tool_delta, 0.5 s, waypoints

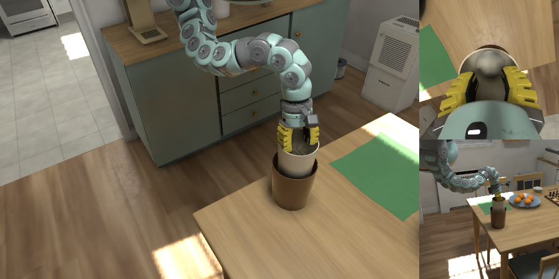R 171 547 555, 8 97 -22, -95 0 -31, 43. Camera 1522, -7 68 73, 100 10 0

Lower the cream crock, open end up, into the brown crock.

R481501577500500500514
